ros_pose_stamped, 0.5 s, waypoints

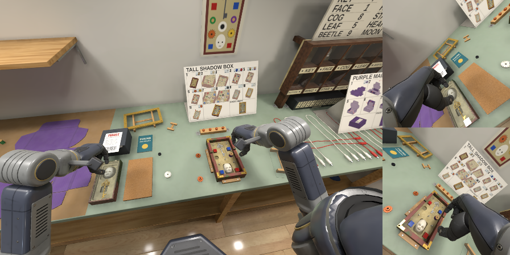R 410 -248 144, 0 0 -100, 99 14 0, 24, tips 15 19 124, 15 74 125, 7 43 74, -10 40 66, -21 39 59. L 413 247 143, 0 0 -100, -99 15 0, 12, tips 16 -28 124, 15 -66 125, 7 -43 74, -10 -40 66, -22 -39 60. Base. Camera 111 -15 620, 67 -11 -74, -17 -99 0
right_pose: {position: {x: 0.4095, y: -0.2477, z: 0.1437}, orientation: {x: 0.654, y: 0.756, z: 0.000, w: 0.001}}
right_gripper: {position: 0.0240}
right_thumb: {thumb_x: 0.0153, thumb_y: 0.0194, thumb_z: 0.1244}
right_index: {index_x: 0.0151, index_y: 0.0738, index_z: 0.1252}
right_middle: {middle_x: 0.0066, middle_y: 0.0431, middle_z: 0.0737}
right_ring: {ring_x: -0.0096, ring_y: 0.0400, ring_z: 0.0660}
right_little: {little_x: -0.0213, little_y: 0.0388, little_z: 0.0592}
left_pose: {position: {x: 0.4134, y: 0.2469, z: 0.1429}, orientation: {x: 0.653, y: -0.758, z: -0.001, w: 0.001}}
left_gripper: {position: 0.0118}
left_thumb: {thumb_x: 0.0156, thumb_y: -0.0279, thumb_z: 0.1242}
left_index: {index_x: 0.0153, index_y: -0.0664, index_z: 0.1251}
left_middle: {middle_x: 0.0066, middle_y: -0.0431, middle_z: 0.0743}
left_ring: {ring_x: -0.0099, ring_y: -0.0402, ring_z: 0.0664}
left_little: {little_x: -0.0215, little_y: -0.0393, little_z: 0.0596}
base: {forward: 0.0000, left: 0.0000, turn_left: 0.000}

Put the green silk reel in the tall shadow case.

right_pose: {position: {x: 0.4095, y: -0.2467, z: 0.1440}, orientation: {x: 0.654, y: 0.756, z: 0.000, w: 0.002}}
right_gripper: {position: 0.0241}
right_thumb: {thumb_x: 0.0152, thumb_y: 0.0197, thumb_z: 0.1243}
right_index: {index_x: 0.0151, index_y: 0.0731, index_z: 0.1253}
right_middle: {middle_x: 0.0066, middle_y: 0.0431, middle_z: 0.0739}
right_ring: {ring_x: -0.0096, ring_y: 0.0400, ring_z: 0.0662}
right_little: {little_x: -0.0211, little_y: 0.0389, little_z: 0.0593}
left_pose: {position: {x: 0.4132, y: 0.2476, z: 0.1428}, orientation: {x: 0.653, y: -0.758, z: 0.000, w: 0.001}}
left_gripper: {position: 0.0116}
left_thumb: {thumb_x: 0.0157, thumb_y: -0.0275, thumb_z: 0.1243}
left_index: {index_x: 0.0152, index_y: -0.0662, index_z: 0.1251}
left_middle: {middle_x: 0.0065, middle_y: -0.0430, middle_z: 0.0736}
left_ring: {ring_x: -0.0100, ring_y: -0.0404, ring_z: 0.0659}
left_little: {little_x: -0.0211, little_y: -0.0393, little_z: 0.0595}
base: {forward: -0.0043, left: 0.1626, turn_left: 0.000}
